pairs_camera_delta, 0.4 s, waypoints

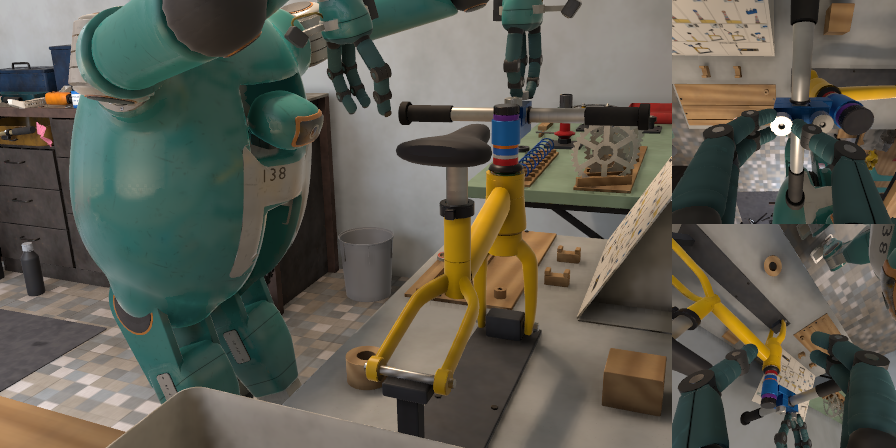R 46 -167 962, 30 87 39, -44 -24 87, 58, tips 0 -38 145, 12 37 147, -12 37 147. L 281 -206 1078, 5 95 30, -49 28 -82, 14, tips 0 16 145, 12 -16 146, -12 -15 147. Base. Camera 522, -6 -95 -30

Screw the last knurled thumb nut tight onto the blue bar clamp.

R: position x=+0 y=+0 z=+0 grip=-1 thumb thumb_x=+0 thumb_y=+1 thumb_z=+0 index index_x=+0 index_y=+0 index_z=+0 middle middle_x=+0 middle_y=+0 middle_z=+0 | L: position x=-1 y=+1 z=+1 rotation rx=+2.2 ry=+49.0 rz=+15.2 grip=-14 thumb thumb_x=+0 thumb_y=-20 thumb_z=-9 index index_x=+0 index_y=+17 index_z=-7 middle middle_x=+0 middle_y=+17 middle_z=-7 | base forward=+0 left=+0 turn_left=+0.0
